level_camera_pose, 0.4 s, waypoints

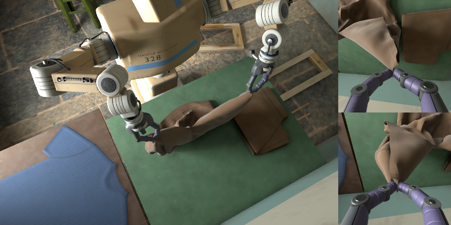R -56 828 187, 30 93 -23, 87 -17 46, 0, tips 0 -3 145, 0 12 146. L 350 828 385, 0 93 -38, 90 17 41, 0, tips 0 6 147, 0 -11 148. Base. Camera 1159, 1 94 33, 100 -1 0
R486707297530593477587483546000t500500500i500500500 L587707346500593462590517541000t500500500i500500500 B500500500

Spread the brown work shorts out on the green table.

R488711291531591474587483546000t500523485i500463477 L589711341501591459590517540000t500486493i500523489
